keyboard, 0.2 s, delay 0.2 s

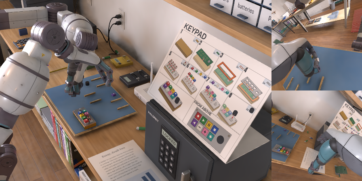R -163 678 1009, 0 100 0, 92 0 40, 119, tips 21 -14 152, 30 130 154, 6 130 155. L -265 935 1313, -1 100 4, 22 -4 97, 4, tips 24 -40 134, 27 -72 136, 9 -55 81. Camera 1018, 1 57 82, 100 -1 0

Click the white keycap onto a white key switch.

L> d15 s28 q10 x4
